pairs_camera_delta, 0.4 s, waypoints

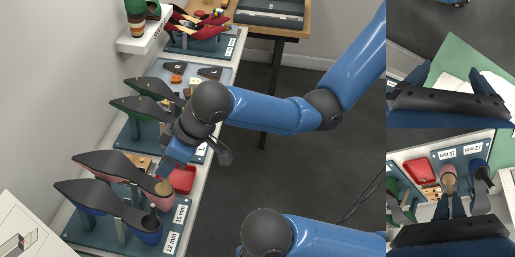R -63 87 827, -43 61 67, -23 64 -73, 13. L 105 324 705, -1 75 66, 15 66 -74, 94. Camera 761, 1 -75 -66

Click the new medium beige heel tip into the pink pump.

R: position x=+1 y=-1 z=-1 rotation rx=+0.0 ry=+0.1 rz=-0.1 grip=+16 | L: position x=+0 y=+0 z=+0
